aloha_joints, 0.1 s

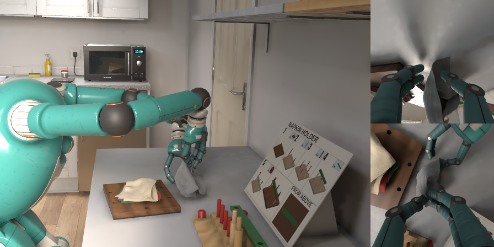R joints 112 72 -71 83 110 -85 2, 589 -229 125, 0 27 -96, 82 55 16, 0, tips 0 -15 144, 12 -2 145, -12 -2 146. L joints 113 33 -80 70 -68 58 46, 564 -118 25, -8 -53 -84, 99 -14 0, 31, tips 0 25 145, 12 -24 146, -12 -24 147. Torso joints 357. Base. Camera 305 -1546 559, 19 96 -22, 98 -18 3
[1.970, 0.573, -1.398, 1.221, -1.187, 1.009, 0.801, 0.25, 0.000, 0.025, 0.145, 0.012, -0.024, 0.146, -0.012, -0.024, 0.147, 1.959, 1.265, -1.246, 1.447, 1.919, -1.482, 0.031, 0.00, 0.000, -0.015, 0.144, 0.012, -0.002, 0.145, -0.012, -0.002, 0.146, 0.357, 0.000, 0.000, 0.000]

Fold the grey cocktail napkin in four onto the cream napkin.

[1.970, 0.562, -1.401, 1.215, -1.190, 1.004, 0.807, 0.25, 0.000, 0.025, 0.145, 0.012, -0.024, 0.147, -0.012, -0.024, 0.147, 1.959, 1.265, -1.246, 1.447, 1.919, -1.482, 0.031, 0.00, 0.000, -0.003, 0.139, 0.012, -0.009, 0.141, -0.012, -0.011, 0.141, 0.357, 0.000, 0.000, 0.000]
